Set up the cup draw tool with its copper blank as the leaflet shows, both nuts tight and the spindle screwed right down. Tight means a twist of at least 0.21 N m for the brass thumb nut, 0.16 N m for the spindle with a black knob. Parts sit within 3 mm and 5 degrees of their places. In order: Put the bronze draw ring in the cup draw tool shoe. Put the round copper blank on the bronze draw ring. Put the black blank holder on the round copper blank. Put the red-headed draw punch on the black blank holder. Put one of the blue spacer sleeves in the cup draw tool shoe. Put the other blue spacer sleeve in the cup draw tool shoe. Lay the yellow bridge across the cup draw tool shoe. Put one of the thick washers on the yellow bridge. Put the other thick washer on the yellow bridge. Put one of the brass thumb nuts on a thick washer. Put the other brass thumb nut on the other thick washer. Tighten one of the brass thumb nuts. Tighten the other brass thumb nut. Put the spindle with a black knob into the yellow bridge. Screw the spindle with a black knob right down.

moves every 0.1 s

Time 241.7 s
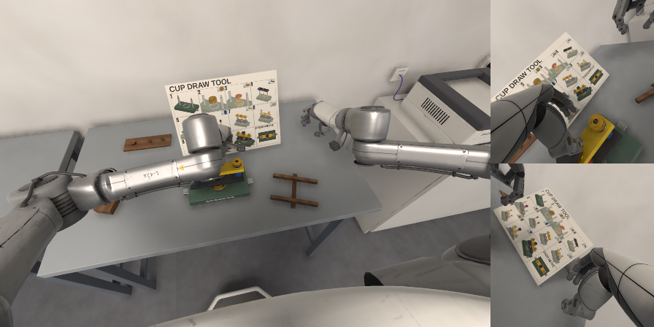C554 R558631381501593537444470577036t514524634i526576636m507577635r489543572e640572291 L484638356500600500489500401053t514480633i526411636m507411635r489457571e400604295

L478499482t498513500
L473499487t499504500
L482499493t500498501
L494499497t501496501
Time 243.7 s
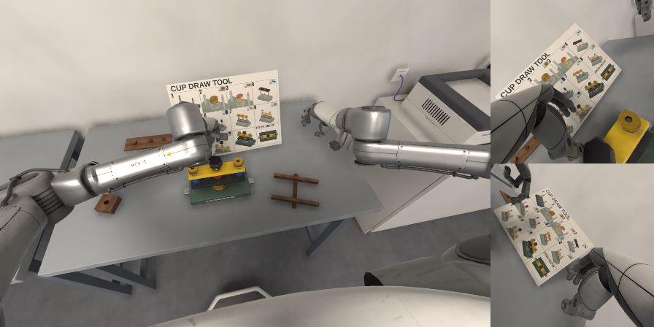C554 R559631381501593537444470577036t514524634i526576636m507577635r489543572e642572291 L475638367499600500489500401059t513486634i526411636m507411635r489457571e397599295

L526499495
L522499486
L516500480t499505500e508505501
L506501475t499508501e500505496
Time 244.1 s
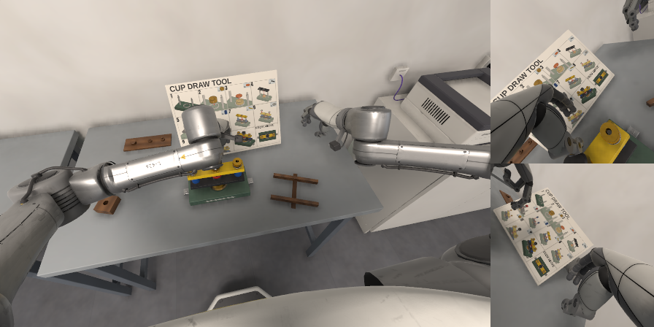C554 R559631381501593537444470577036t514524634i526576636m507577635r489543572e641572290 L484638363500600500489500401051t514478633i526411636m507411635r489457571e402601297

L497501474t498511501
L487501476t497515501
L478501481t497520501
L469501491t496521501
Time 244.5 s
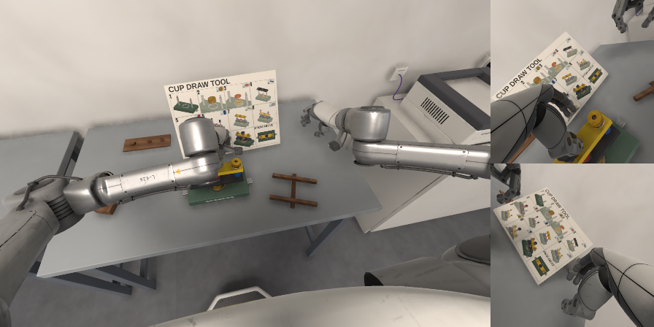C554 R558632381500593537444470577036t514524634i526576636m507577635r489543572e640572291 L483638355500600500489500401053t514480633i526411636m507411635r489457571e397604293

L467501501t498510500
L476501510t500503500
L486500516t501494500
L496499520t501491500e501492507
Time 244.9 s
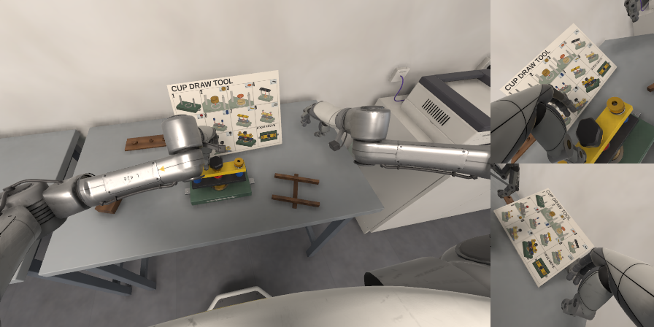C554 R559631381501593537444470577036t514524634i526576636m507577635r489543572e642572291 L473639358500600500489500401068t511495634i526411636m507411635r489457571e393602290

L503499520e507492511
L510499518t501494500
L517499513t501493500
L524499505t501494500
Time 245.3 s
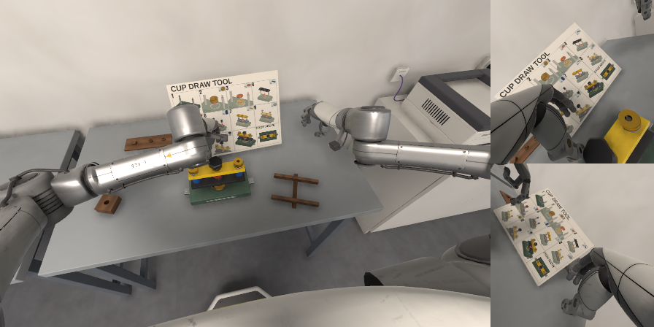C554 R559631381501593537444470577036t514524634i526576636m507577635r489543572e642572291 L475639367500600500488500401059t513486634i526411636m507411635r489457571e397600295

L527499496
L523500486
L516500479t499505501
L505500475t499507501
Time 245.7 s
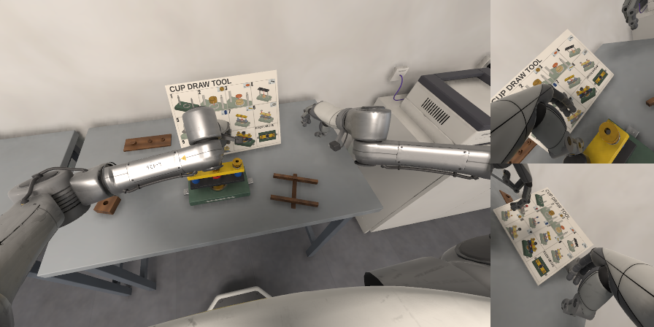C554 R559632381501593537444470577036t514524634i526576636m507577635r489543572e641572290 L483639364499600500489500401053t514480634i526411636m507411635r489457571e402602297

L497501474t498510501e493505493
L492501474t498514500
L487501476t497518500
L477500481t497518500
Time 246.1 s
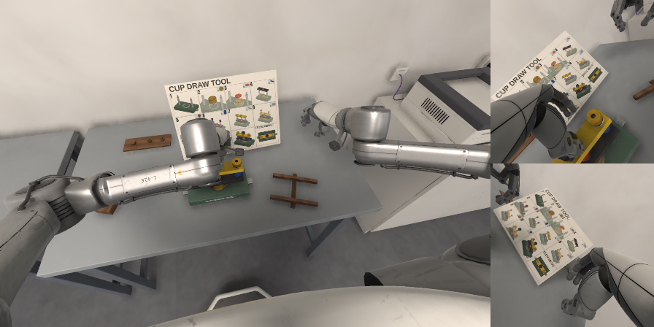C554 R558631381501593537444470577036t514524634i526576636m507577635r489543572e640572291 L483639354500600501490501401060t512487634i526411636m507411635r489457571e398604293

L472499486
L481498493t500498500
L494499497t501493500
hold
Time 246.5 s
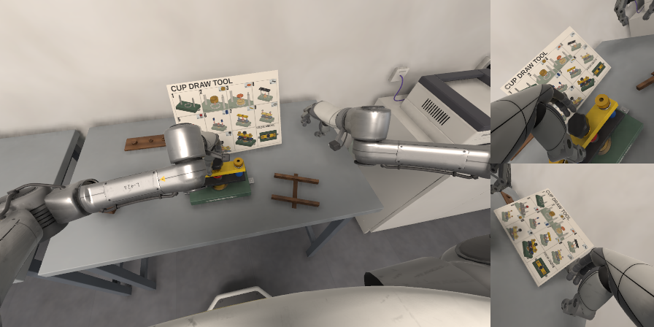C554 R559631381501593537444470577036t514524634i526576636m507577635r489543572e642572291 L476639351500600500489500401064t512491634i526411636m507411635r489457571e393604289

hold
hold
hold
hold
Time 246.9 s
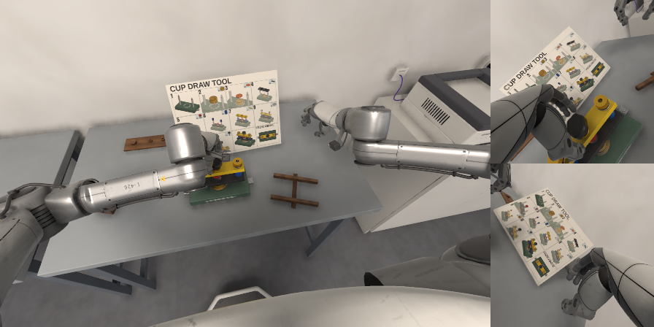C554 R559631381501593537444470577036t514524634i526576636m507577635r489543572e641572291 L476639351500600500489500401061t512488634i526411636m507411635r489457571e393604289

hold
hold
hold
hold
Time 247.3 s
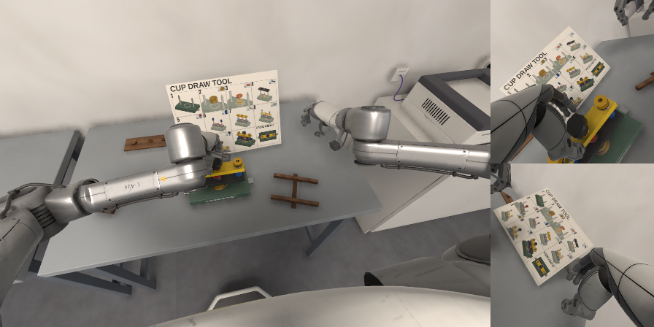C554 R559631381501593537444470577036t514524634i526576636m507577635r489543572e641572291 L476639351500600500489500401061t512488634i526411636m507411635r489457571e393604289

Lt500497500i500503500m499504500
Lt501495500i500505500m499505500
Li500505500m500505500
Lt501496500i500505500m500505500
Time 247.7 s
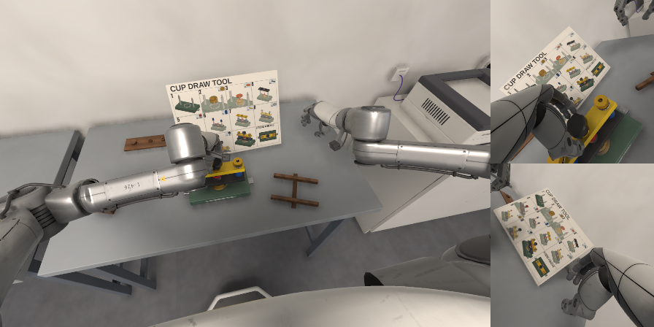C554 R559631381501593537444470577036t514524634i526576636m507577635r489543572e641572291 L476639351500600500489500401052t513484634i526416636m507416636r489457571e393604289

Lt501496500i500506500m500505500
Lt501496500i500506500m500505500
Lt501496500i500501500m500505500
Lt501496501m500505500
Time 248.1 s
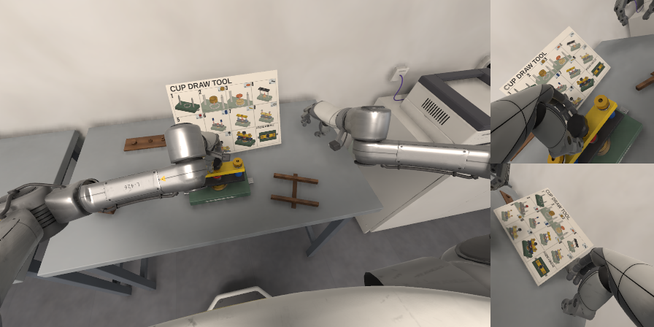C554 R559631381501593537444470577036t514524634i526576636m507577635r489543572e641572291 L476639351500600500489500401042t514479634i526419636m507423636r489457571e393604289

Lt501496500m500501499
Lt500491498i499508498m500505498r500500499
Lt501481495i498513497m500510496r500500497
Lt502473492i498517496m500515495
L500499498500512500500t502474493r500500497
L500499498500533500500t502473493i498517497r500500497e474475498
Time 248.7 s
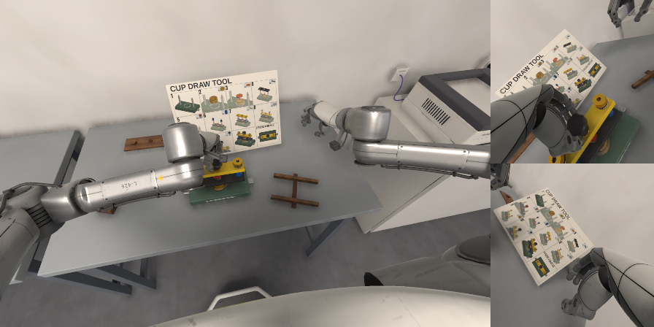C554 R559631381501593537444470577036t514524634i526576636m507577635r489543572e641572291 L476639351499600500477500403038t514476634i526421635m507424635r489457568e391603289

L499499498500548499500t502473493m499514496r500500497
L499499497499553499500t502473493r500500497
L499500497499553499500t502474492r500499497
L499500497499553499500t501475493m500515495r500499497
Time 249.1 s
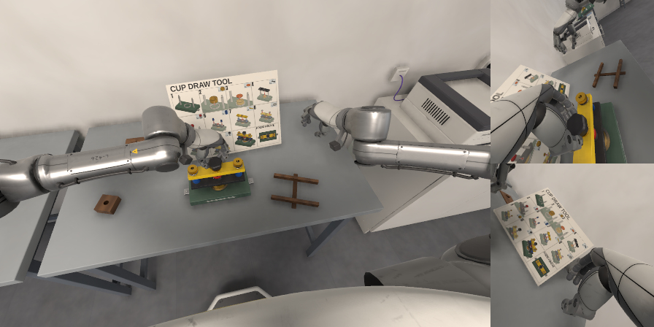C554 R559631381501593537444470577036t514524634i526576636m507577635r489543572e642572290 L476639351499600500417499445038t514475634i525420636m506423635r489456564e381585291

L498500497499551499500t501474492i499518496r500499497
L498500497499550500500t501474492r500499498
L498500496499550500500t501474492
L498500496499552500500t501475493r500498499
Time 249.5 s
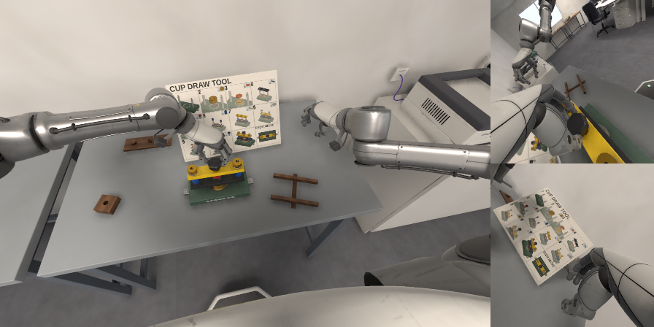C554 R559631381501593537444470577036t514524634i526576636m507577635r489543572e641572290 L476639352500600501401500513036t515474633i526419636m504425635r489455561e384569300

L498500494498555500500t500476493i498520495
L497499491498556501500t500477493m502511496
L496499488498550501500t502478493i499519496
L493499486498531501500t501479494
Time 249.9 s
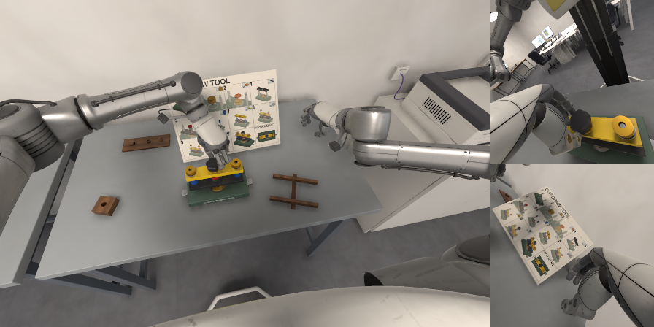C554 R558632379500593537444470577036t514524634i526576636m507577635r489543572e640571288 L477640351502600501428500569028t515470633i523419636m504434633r489453560e400571308

L490498487499513502500t501479494
Lt501478493
Lt502476492
L497499497500500500500t502476492
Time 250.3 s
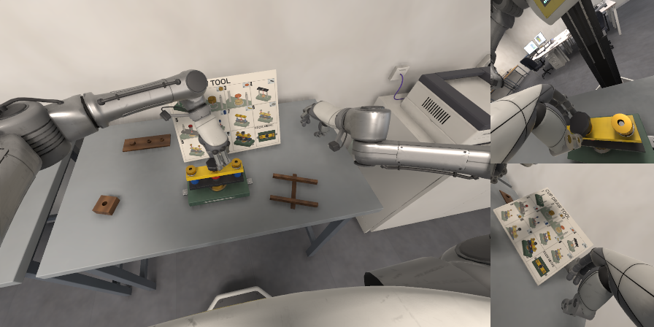C554 R558632380501593537444470577036t514524634i526576636m507577635r489543572e640571289 L477639351501600501435500576031t515473633i525421636m505433633r489453560e402571310

Lt502476493
L496498496t502477493
Lt502477493
Lt502477493
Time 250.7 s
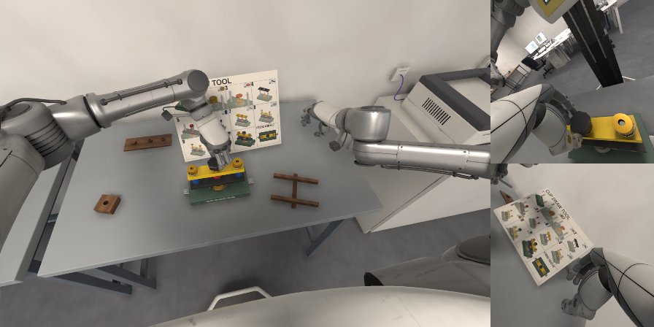C554 R558631380501593537444470577036t514524634i526576636m507577635r489543572e641572290 L479639352502600502434500576030t515473633i525421636m505433633r489453560e404572311

L499499498500500500500t502477493
Lt502477493
L499499498t502477493
Lt502477493
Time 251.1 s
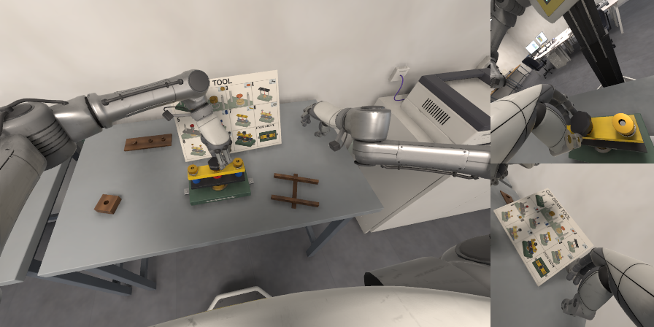C554 R559631381501593537444470577036t514524634i526576636m507577635r489543572e641572290 L480639353503600502434501575030t515473633i526421636m506433633r489453560e405572312

L500499499500500500500t502477493
Lt502477493
L499499498t503474492i498520496m500507498
Lt503474492
Lt502480495i498515497m500505499
Lt501493499i499505499m500501499
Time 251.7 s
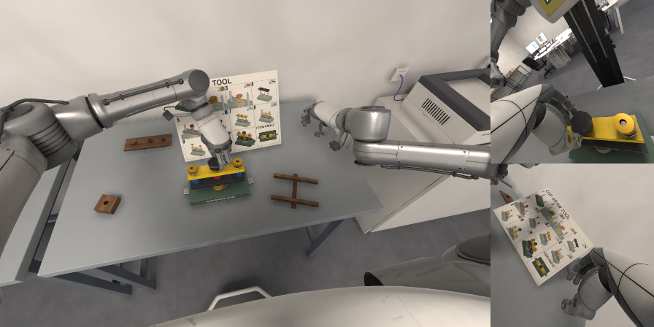C554 R559631381501593537444470577036t514524634i526576636m507577635r489543572e641572290 L480639353503600501434501575029t515473633i527421636m506435633r489453560e406572312

Lt500500499i500499500m500499500
Lt500500499m500498500
Lt500500499i500499500m500498500
Lt500501500i499499500m500498500
Lt500502501i499497500m500496500
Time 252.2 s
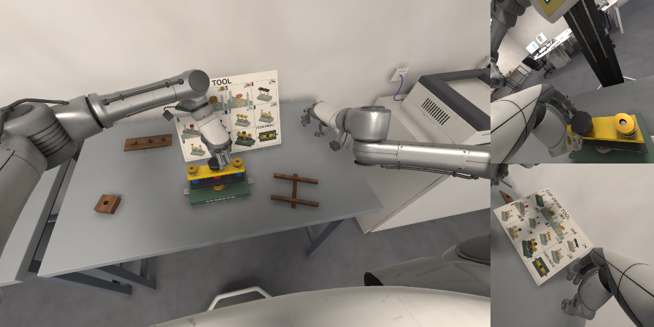C554 R559631381501593537444470577036t514524634i526576636m507577635r489543572e641572290 L480639353503600501434501575034t514475633i527419636m506432633r489453560e406572312

Lt499506501i499494500m500489501r500501503
Lt499507500i500494499m500487501r500501506
Lt499505500i500498499m501490501r500501506
Li500501499m501494501r500501506
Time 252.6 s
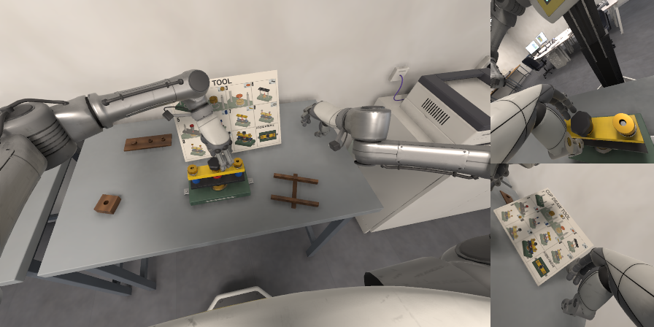C554 R559631381501593537444470577036t514524634i526576636m507577635r489543572e641572291 L480639353503600502434501575050t513482634i526413635m506419634r489455566e406572312

Li500503500r500502505
hold
hold
L493499494498482503500r500500501
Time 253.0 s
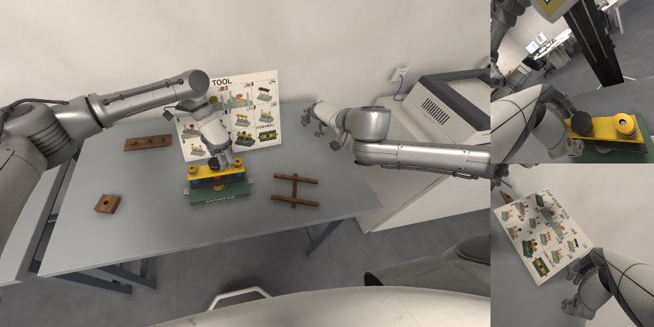C554 R559631381501593537444470577036t514524634i526576636m507577635r489543572e641572291 L480639353503600502434501575051t513482634i526416635m507416635r489457571e406572312

L487500490498462503500
L488500491499451501500e451497474
L493499495501449499500
L498499498501449499500
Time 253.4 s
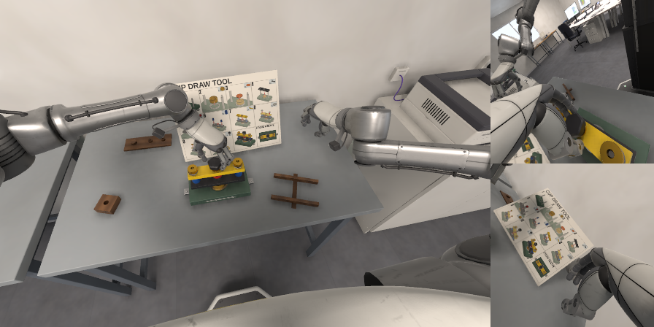C554 R559631381501593537444470577036t514524634i526576636m507577635r489543572e642572291 L476640351498600500403498523051t513482634i526416635m507415635r489456571e389570303

L500499498501450499500i499500500e472510476
L501499497501451498500e479532472
L500499497501450498500
L499499498501449499500
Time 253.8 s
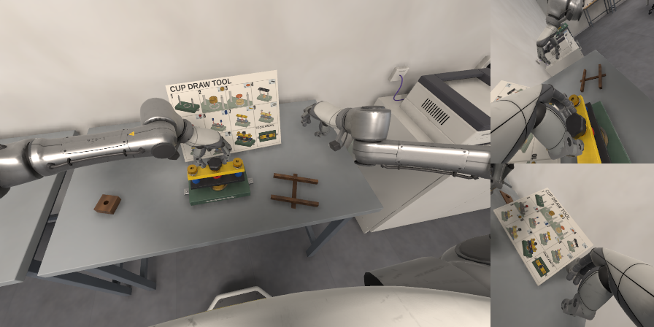C554 R559631381501593537444470577036t514524634i526576636m507577635r489543572e641572291 L476640350499600499412498453051t513482634i525416635m507416635r489456571e380580293

L500499498502448500500
L501500499502448500500i500501500
L501500499502451500500
L500499499502467500500
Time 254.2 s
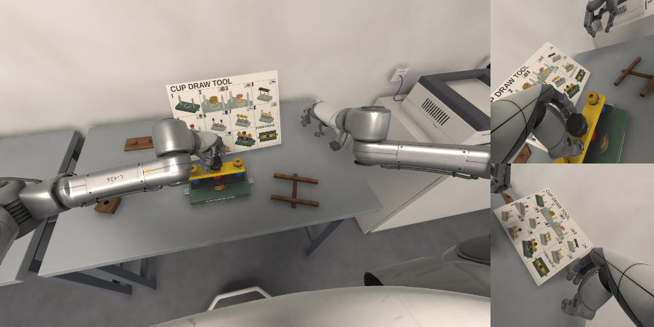C554 R559631381501593537444470577036t514524634i526576636m507577635r489543572e641572291 L476640351500600499466499406051t513482634i525416635m507416635r489456571e387599288

hold
L499499498501497501500
hold
hold
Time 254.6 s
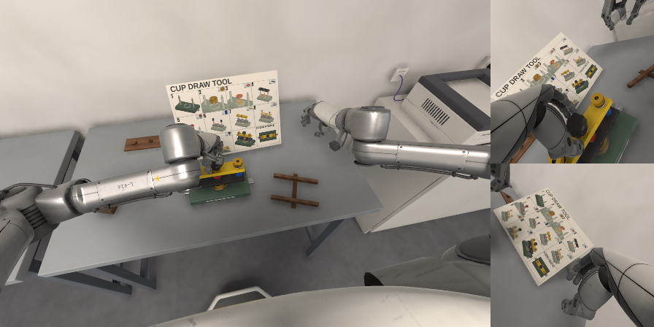C554 R559631381501593537444470577036t514524634i526576636m507577635r489543572e641572291 L476640350500600500478500403051t513482634i525416635m507416635r489456571e390602288

L499499499t500499500i500501500m500501500
Lt501496500i500505500m500504500
Lm500504500
Lt501496500i500501500m500504500
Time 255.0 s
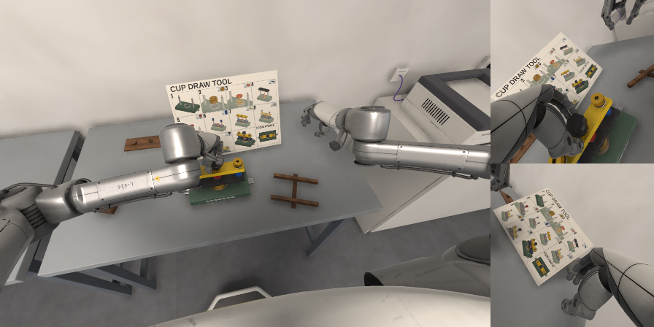C554 R559632381501593537444470577036t514524634i526576636m507577635r489543572e641572291 L476640350500600500478500403045t514480634i526418636m507419635r489456571e390602288

Lt501497501i500499500m500504501
Lt500497501m500504501
Lt501496500m500499500
Lt500499500i500501500m500502499
Lt501493498i500504499m500506498r500500499
